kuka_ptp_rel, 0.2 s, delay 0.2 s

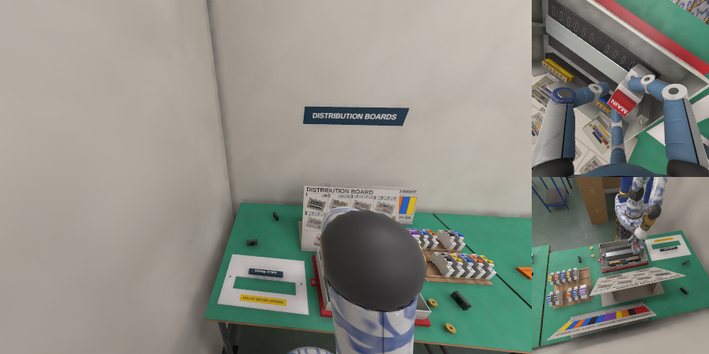R joints -45 16 -51 133 -16 28 -79, 409 -91 84, 13 -34 -93, 5 94 -34, 40, tips 0 -26 144, 26 5 142, -30 9 145. Torso joints 521. Base. Camera 28 158 720, 86 6 -51, 7 -100 0

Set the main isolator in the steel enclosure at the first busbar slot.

PTP_REL {A1 0.50, A2 -0.54, A3 0.18, A4 0.46, A5 0.23, A6 -0.55, A7 -0.47}
GRIP(24.6)
